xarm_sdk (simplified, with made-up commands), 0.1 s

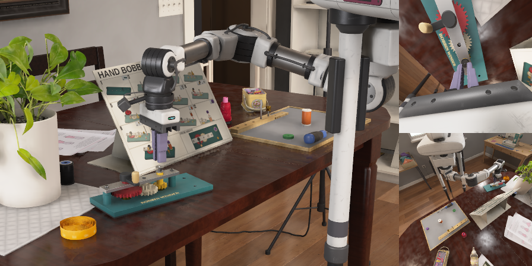R 293 544 101, 2 1 -100, 98 20 2, 9. Base. Camera -1139 999 583, 90 -35 -27, -37 -93 -1
arm.set_servo_cartesian([292.8, 544.2, 100.6, 178.9, -0.5, 101.5])
arm.set_gripper_position(71)
base.move(0.0, 0.0, 0.0)

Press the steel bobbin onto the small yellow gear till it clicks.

arm.set_servo_cartesian([292.8, 544.2, 99.1, 178.9, -0.4, 101.5])
arm.set_gripper_position(74)
base.move(-0.1, 0.0, 0.0)
